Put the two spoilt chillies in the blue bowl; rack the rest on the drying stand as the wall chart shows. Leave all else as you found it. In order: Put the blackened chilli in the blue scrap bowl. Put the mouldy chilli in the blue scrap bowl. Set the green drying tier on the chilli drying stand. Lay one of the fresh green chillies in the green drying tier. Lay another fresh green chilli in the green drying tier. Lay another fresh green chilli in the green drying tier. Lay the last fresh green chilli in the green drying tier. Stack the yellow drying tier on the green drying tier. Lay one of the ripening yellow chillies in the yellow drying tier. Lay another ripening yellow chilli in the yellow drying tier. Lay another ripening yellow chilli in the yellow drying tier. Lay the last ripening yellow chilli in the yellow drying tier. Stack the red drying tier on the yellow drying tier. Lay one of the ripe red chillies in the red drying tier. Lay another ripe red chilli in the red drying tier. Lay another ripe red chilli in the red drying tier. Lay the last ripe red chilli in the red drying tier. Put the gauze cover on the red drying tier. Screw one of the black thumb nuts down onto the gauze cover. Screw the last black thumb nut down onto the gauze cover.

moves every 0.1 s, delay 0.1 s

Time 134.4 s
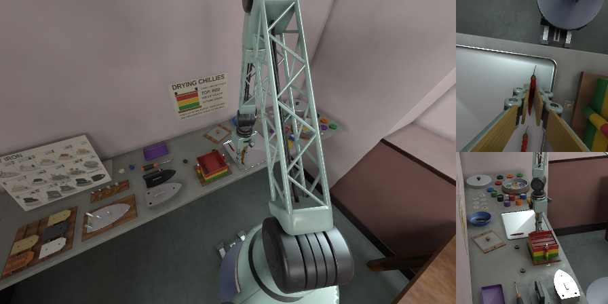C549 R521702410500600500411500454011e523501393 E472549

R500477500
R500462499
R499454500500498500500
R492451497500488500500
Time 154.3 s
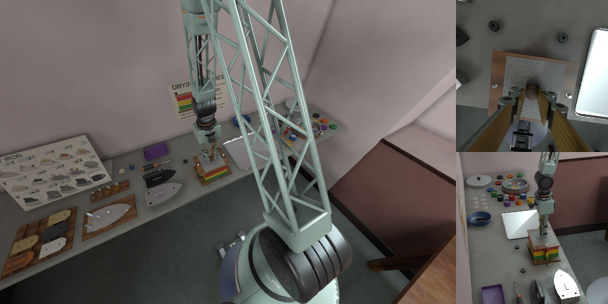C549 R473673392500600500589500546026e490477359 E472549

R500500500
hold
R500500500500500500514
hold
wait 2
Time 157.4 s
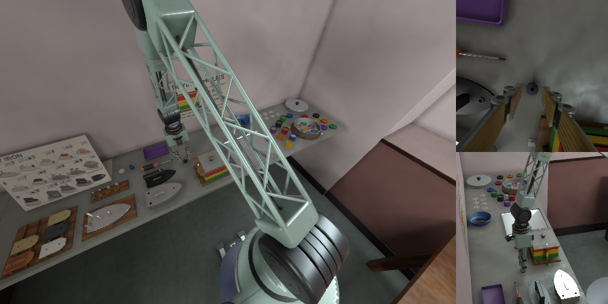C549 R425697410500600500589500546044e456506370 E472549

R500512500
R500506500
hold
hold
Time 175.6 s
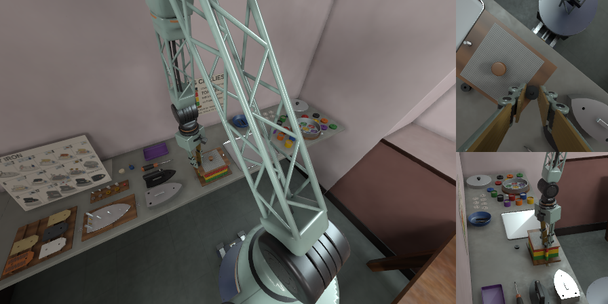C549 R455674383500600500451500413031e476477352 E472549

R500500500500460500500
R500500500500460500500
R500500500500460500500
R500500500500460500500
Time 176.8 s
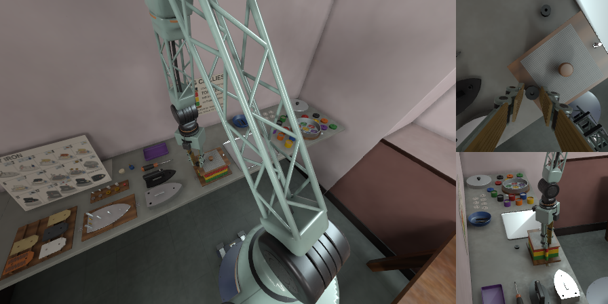C549 R454674383500600500598500478036e476477352 E472549

R500500500499460500500
R500500500500461500500
R500500500500461500500
R500500500500460500500
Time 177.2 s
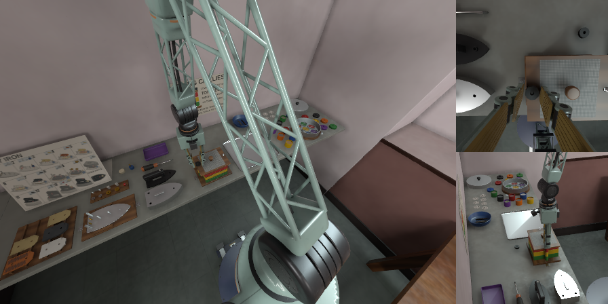C549 R454674383500600500595500531036e476477352 E472549

R500500500500460500500
R500500500500460500500
R500500500500460500500
R500500500500460500500
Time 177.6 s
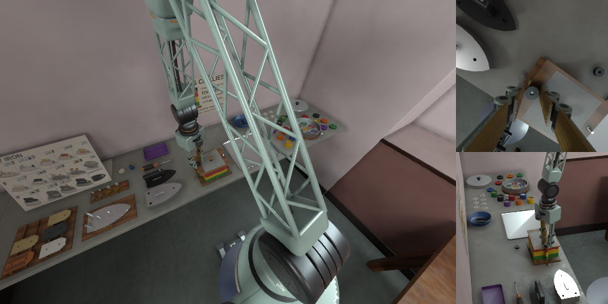C549 R454674383500600500552500585036e476477352 E472549

R500500500500460500500
R500500500500460500500
R500500500500460500500
R500500500500460500500
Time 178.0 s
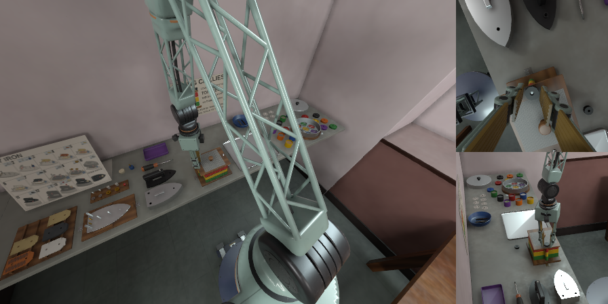C549 R454674383500600500493500600036e476477352 E472549

R500500500500460500500
R500500500500460500500
R500500500500460500500
R500500500500460500500
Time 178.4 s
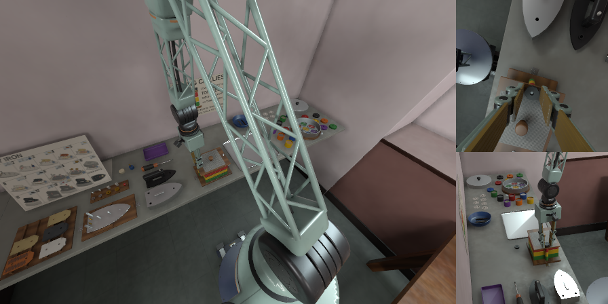C549 R454674383500600500436500577036e476477352 E472549

R500500500500460500500
R500500500500461500500
R500500500499460500500
R500500500499460500500
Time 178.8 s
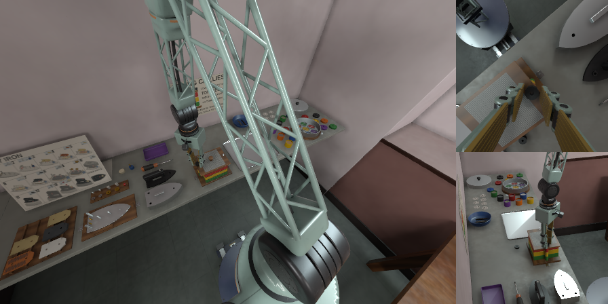C549 R454674383500600500403500526036e476477352 E472549

R500500500500460500500
R500500500500466500500
R500500500500481500500
hold
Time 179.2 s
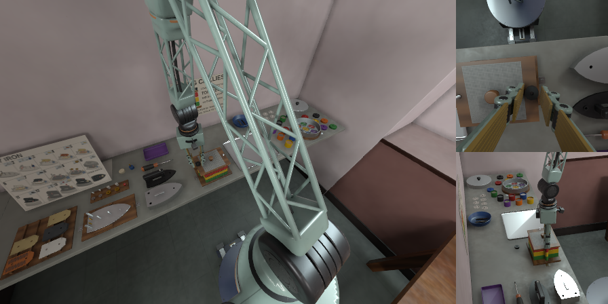C549 R454674383500600500404500472036e476477352 E472549

hold
R500500500500517500484
R500500500500534500500
R500500500500540500500
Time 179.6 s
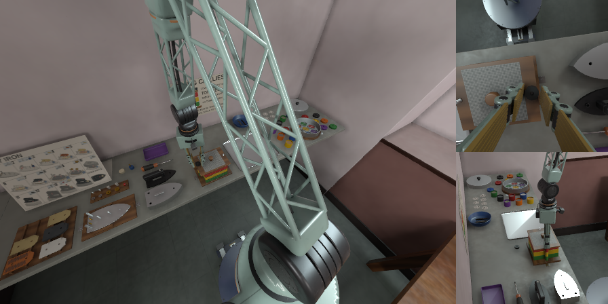C549 R454674383500600500401500487035e476477352 E472549

R500500500500540500500
R500500500500540500500
R500500500500540500500
R500500500500540500500
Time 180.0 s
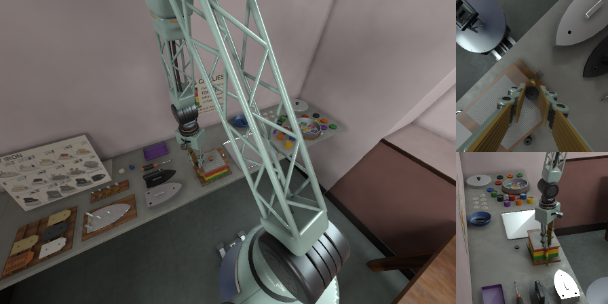C549 R454674383500600500412500547028e476477352 E472549

R500500500500540500500
R500500500500540500500
R500500500500540500500
R500500500500539500500
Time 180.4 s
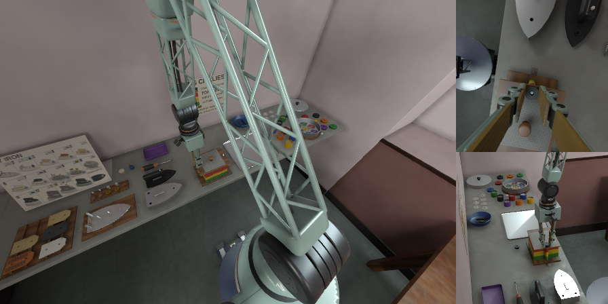C549 R454674383500600500456500590028e476477352 E472549

R500500500500539500500
R500500500500540499500
R500500500500540499500
R500500500500539500500
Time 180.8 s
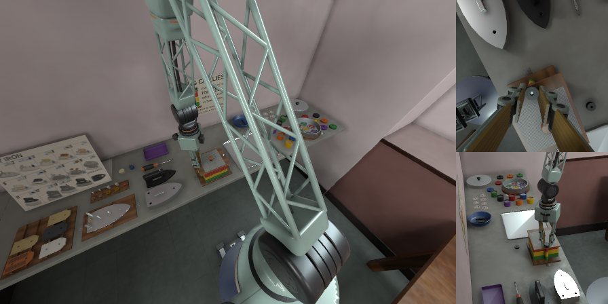C549 R454674383501600500516500599028e476478352 E472549

R500500500501540501500
R500500500500540500500
R500500500500539499500
R500500500500539500500
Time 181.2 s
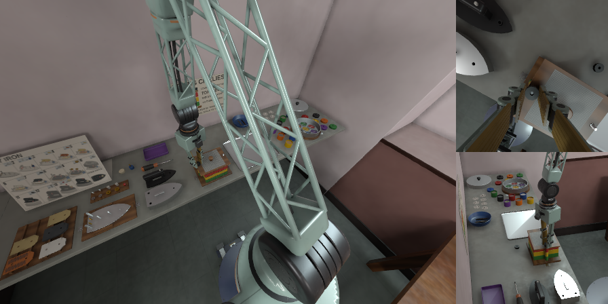C549 R454674383500600500570500572028e476477352 E472549

R500500499501540500500
R500500500500540500500
R500500499499540500500
R500500500499540500500
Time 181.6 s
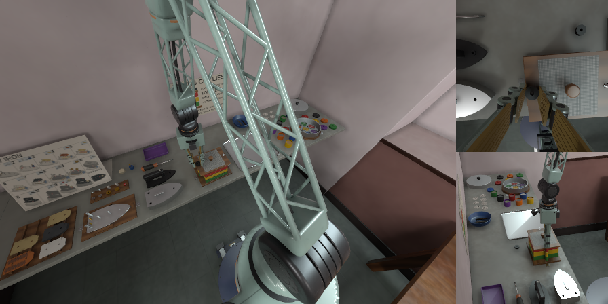C549 R454674383500600500598500518028e476477352 E472549

R500500499500539500500
R500500499501539500500
R500500499500540500500
R500500499500540500500
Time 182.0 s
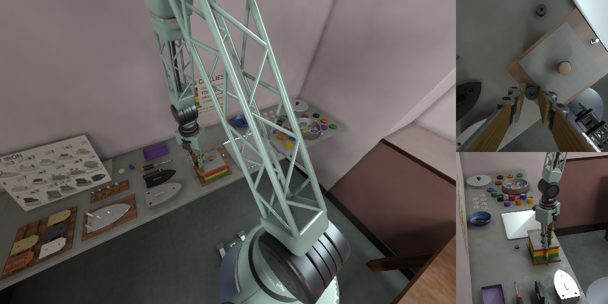C549 R455674383501600501591500458028e476477352 E472549

R500500500499540501500
R500500500500539500500
R500500500500539499500
R500500499500539500500
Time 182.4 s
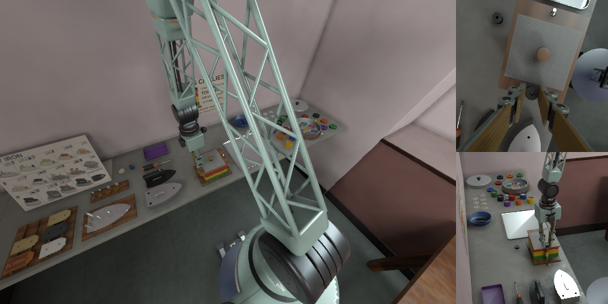C549 R455674383500600500550500413028e476478352 E472549

R500500499500539501500
R500500500500540501500
R500500500500540499500
R500500500500540499490
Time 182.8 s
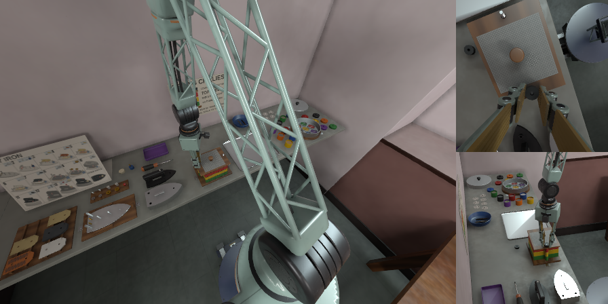C549 R455674383500600500491500400028e477477353 E472549

R500500500500540501500
R500500500500531501500
R500500500500517500510
R500500500500496499508
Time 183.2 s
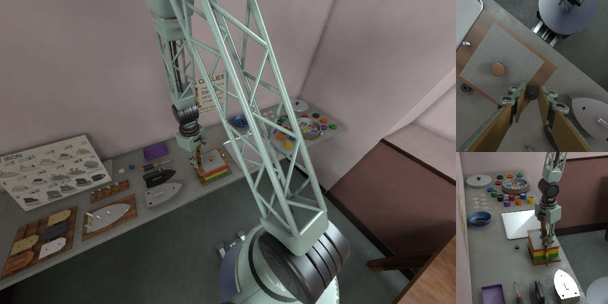C549 R455674383500600500443500418027e476478352 E472549

R500500500500474499500
R499500500500462500500
R500500500500459500500
R500500500500460500500
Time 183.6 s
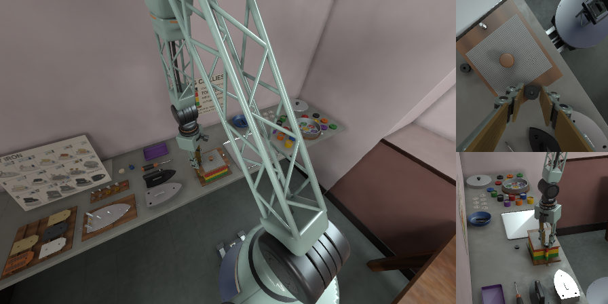C549 R454674383500600500480500402036e476478352 E472549

R500500500499460500500
R500500500499460500500
R500500500500461500500
R500500500500460500500
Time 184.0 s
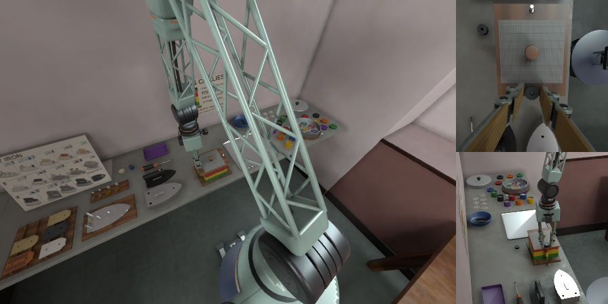C549 R454674383500600500540500408036e476478352 E472549

R500500500500460500500
R500500500500460500500
R500500500500460500500
R500500500500460500500
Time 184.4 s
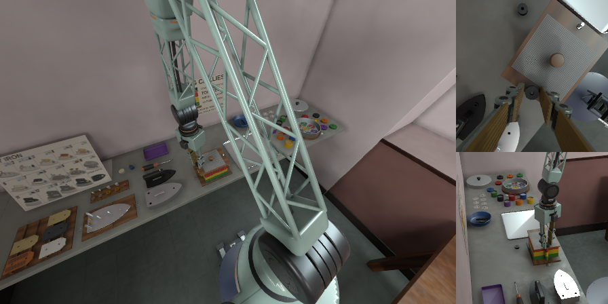C549 R454674383500600500586500449036e476478352 E472549

R500500500500460500500
R500500500500460500500
R500500500500460500500
R500500500500460500500
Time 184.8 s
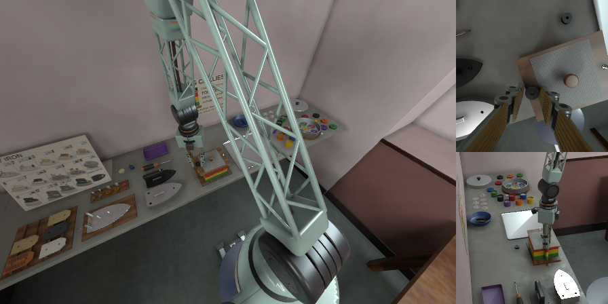C549 R454674383500600500600500509036e476478352 E472549

R500500500500461500500
R500500500500460500500
R500500500500460500500
R500500500500460500500
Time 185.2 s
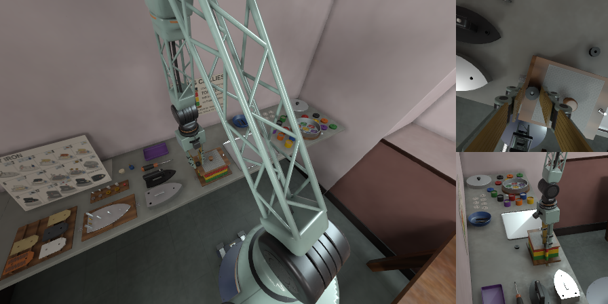C549 R454674383500600500576500565036e476478352 E472549

R500500500500460500500
R500500500500460500500
R500500500500460500500
R501500500500460500500
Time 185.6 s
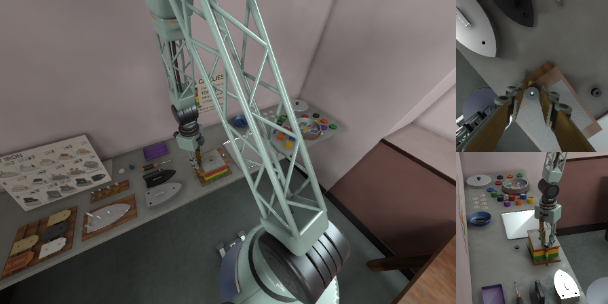C549 R454674383500600500524500597036e476478352 E472549

R500500500500461500500
R500500500500461500500
R500500500500460500500
R500500500500460500500
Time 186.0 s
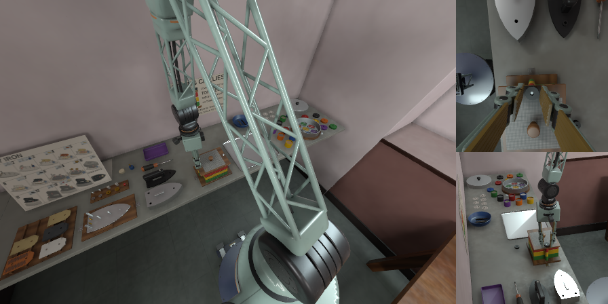C549 R454674383500600500463500593036e476478352 E472549

R500500500500460500500
R500500500500460500500
R500500500500460500500
R500500500500460500500
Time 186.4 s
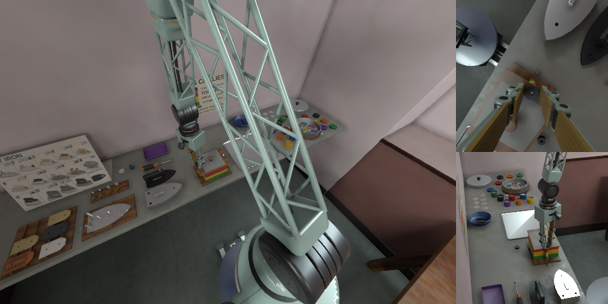C549 R454674383500600500416500554036e476478352 E472549

R500500500500460500500
R500500500500460500500
R500500500500461500500
R500500500500466500500
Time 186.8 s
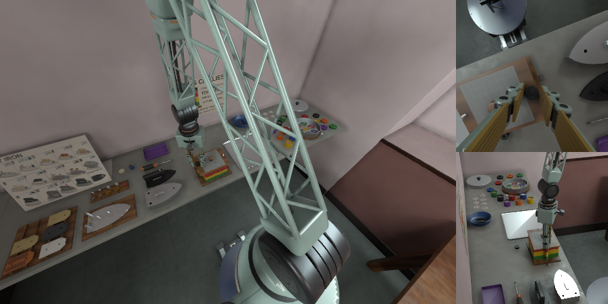C549 R454674383500600500400500495036e476478352 E472549

R500500500500481500500
R500500500500494500500
hold
hold
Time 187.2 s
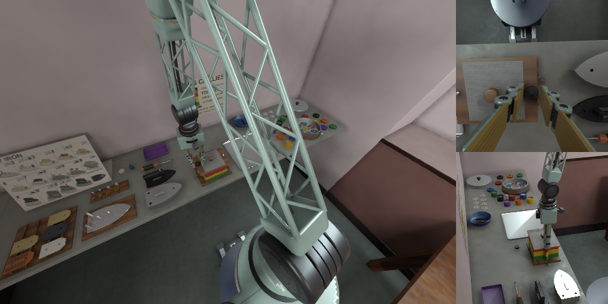C549 R454674383500600500405500469036e476478352 E472549

R500500500500518500484
R500500500500535500500
R500500500500540500500
R500500500500540500500
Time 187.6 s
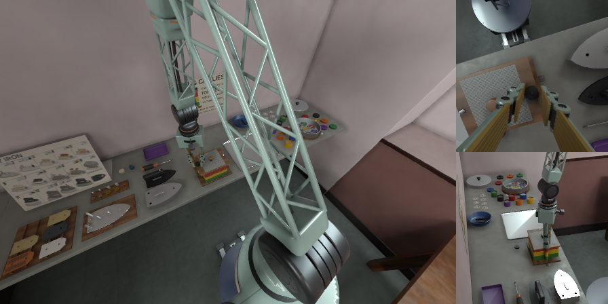C549 R454674383500600500400500504029e476478352 E472549

R500500500500540500500
R500500500500540500500
R500500500500539500500
R500500500500539500500
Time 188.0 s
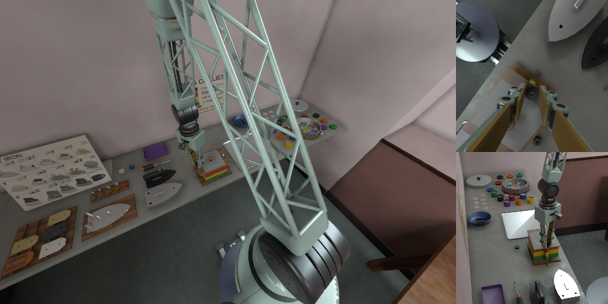C549 R454674383500600500420500561028e476478353 E472549

R500500500500540500500
R500500500500540500500
R500500500500540500500
R500500500500540500500
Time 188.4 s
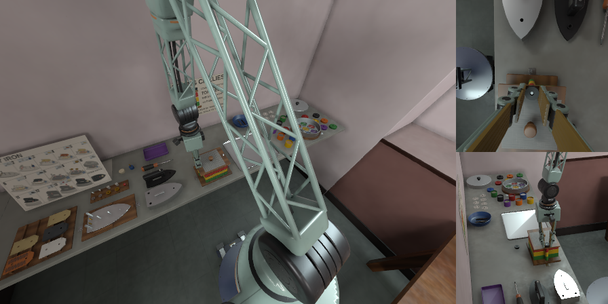C549 R454674383500600500470500595028e476478353 E472549

R500500500500539500500
R500500500500540499500
R500500500500540500500
R500500500500539500500
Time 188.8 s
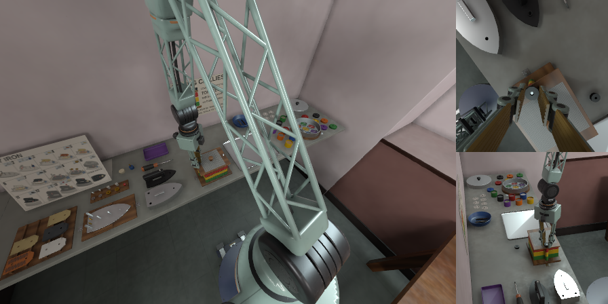C549 R454674383501600500531500595028e476478352 E472549

R500500500500539500500
R500500500500540500500
R500500500500540500500
R500500499500540500500
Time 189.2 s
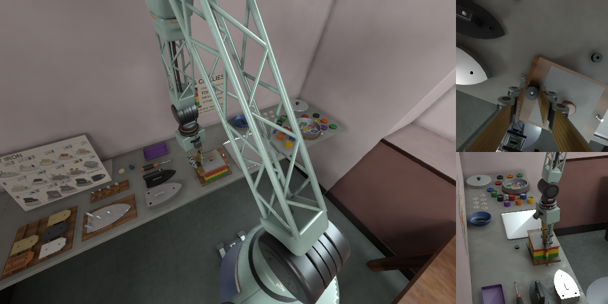C549 R454674383500600500580500560028e476478353 E472549

R500500499500540500500
R500500499500540500500
R500500500500540500500
R500500500499539500500
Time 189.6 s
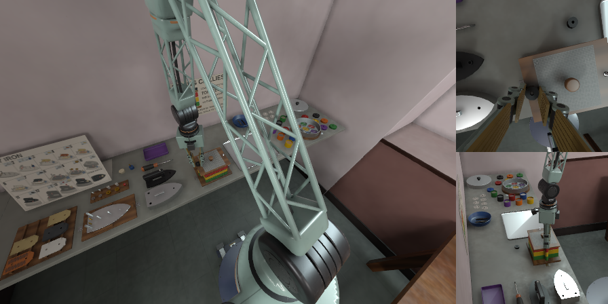C549 R454674383500600500600500503028e476478352 E472549

R500500499499539500500
R500500499500540500500
R500500499501540500500
R500500499500539500500
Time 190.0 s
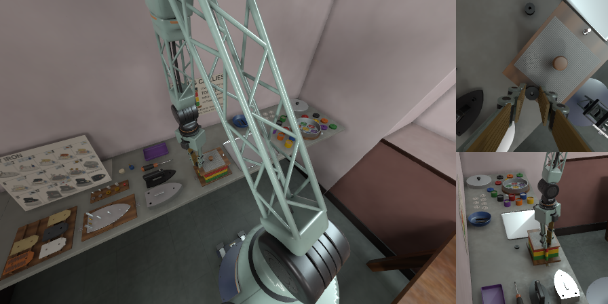C549 R455674383501600501583500444028e476478353 E472549

R500500500499539501500
R500500500500540500500
R500500500500540499500
R499500500500539500500
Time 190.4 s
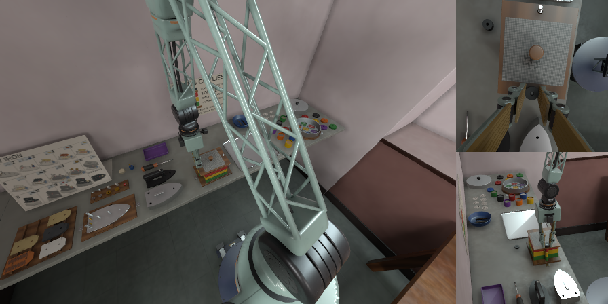C549 R455674383501600500535500406028e476478353 E472549

R499500499500539502500
R500500500500539500500
R500500500500539498500
R500500500500540499500
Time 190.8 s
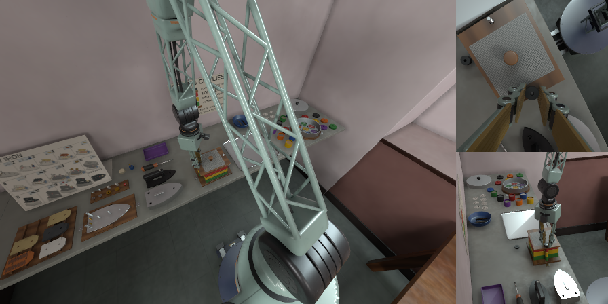C549 R455675383501600500475500403028e476478353 E472549

R499500500501531501500
R500500500501517501510
R500500500500496500508
R500500500499475500500
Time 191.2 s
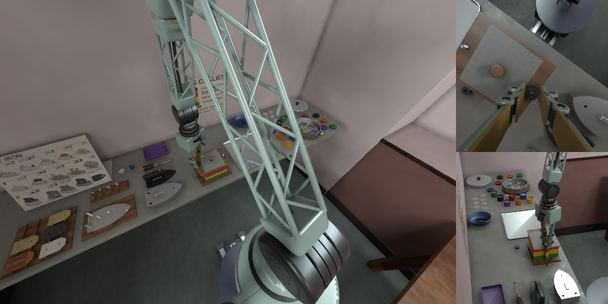C549 R455675383500600500442500418035e476478353 E472549

R499500500500463500500
R500500500500460500500
R500500500500461500500
R500500500500461500500
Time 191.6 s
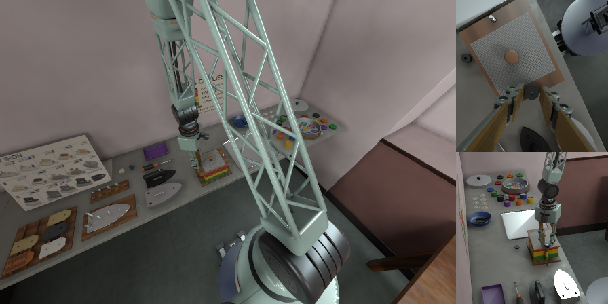C549 R454675383500600500493500400036e476478353 E472549

R500500500500460500500
R500500500500460500500
R500500500500461500500
R500500500500461500500
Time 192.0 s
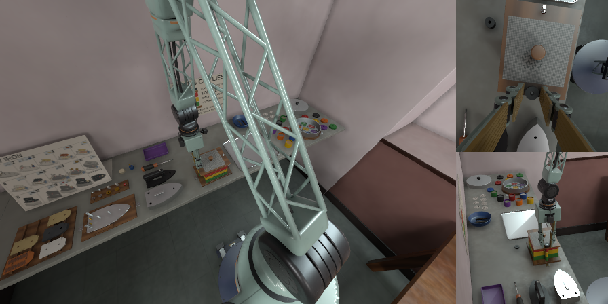C549 R454675383500600500552500415036e476478353 E472549

R500500500500461500500
R500500500500461500500
R500500500500461500500
R500500500500461500500
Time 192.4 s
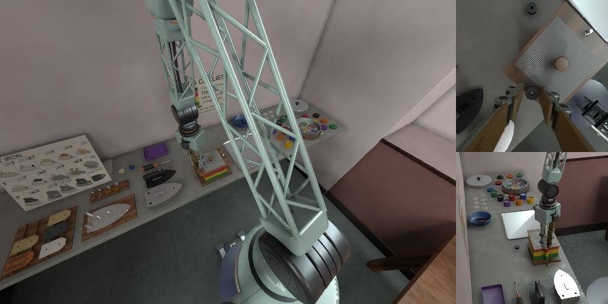C549 R454675383500600500591500460036e476478353 E472549

R500500500500461500500
R500500500500461500500
R500500500500460500500
R500500500500461500500
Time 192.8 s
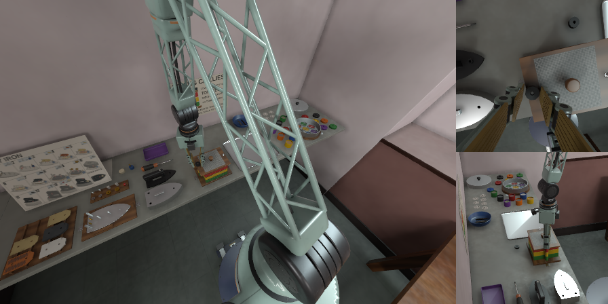C549 R454675383500600500598500520036e476478353 E472549

R500500500500461500500
R500500500500461500500
R500500500500461500500
R500500500500461500500
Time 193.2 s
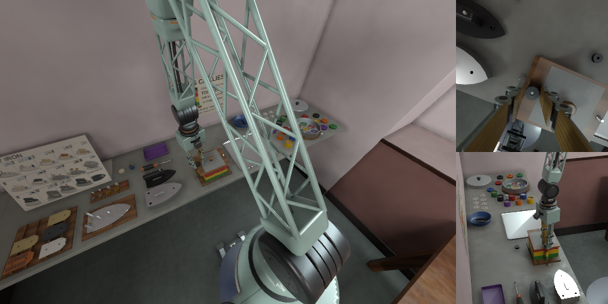C549 R454675383500600500570500572036e476478353 E472549

R500500500500461500500
R500500500500461500500
R500500500500461500500
R500500500500461500500
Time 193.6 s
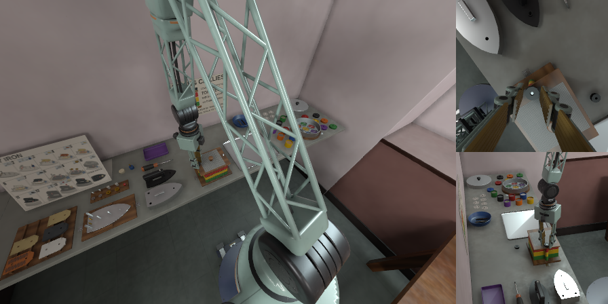C549 R454675383500600500516500599036e476478353 E472549

R500500500500461500500
R500500500500460500500
R500500500500460500500
R500500500500461500500
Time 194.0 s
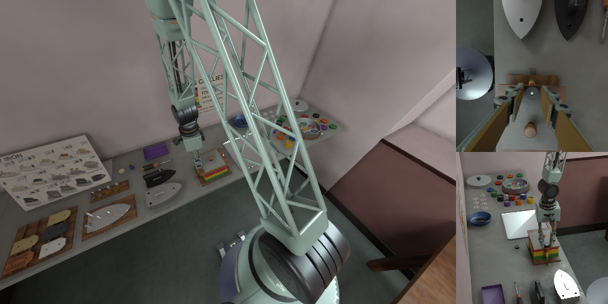C549 R454675383500600500456500590036e476478353 E472549

R500500500500461500500
R500500500500461500500
R500500500500461500500
R500500500500461500500
